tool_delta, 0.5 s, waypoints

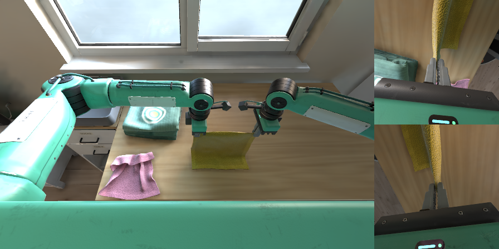R 273 530 338, 1 100 0, -1 0 100, 5. L 38 529 335, -1 100 1, 0 1 -100, 4. Base. Head 0 54. Camera 1456, 0 81 58, 100 0 0

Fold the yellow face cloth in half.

R500558539500500500501 L501442540501500499496 B500500500
